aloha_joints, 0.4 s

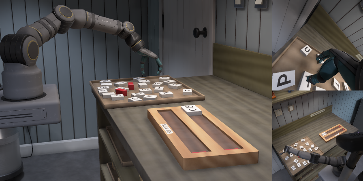R joints -58 65 -46 55 12 49 55, 592 303 59, 0 0 -100, 94 -33 0, 55, tips 13 6 104, 18 73 105, 3 73 105. Torso joints 519. Base. Camera 149 -1327 369, 22 95 -23, 97 -23 -3
[-1.015, 1.137, -0.801, 0.959, 0.206, 0.847, 0.962, 0.68, 0.013, 0.006, 0.104, 0.018, 0.073, 0.105, 0.003, 0.073, 0.105, 0.519, 0.000, 0.000, 0.000]

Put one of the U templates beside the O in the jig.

[-1.010, 1.144, -0.800, 0.947, 0.207, 0.852, 0.963, 0.68, 0.013, 0.006, 0.105, 0.018, 0.073, 0.105, 0.003, 0.073, 0.105, 0.519, 0.025, 0.011, 0.000]
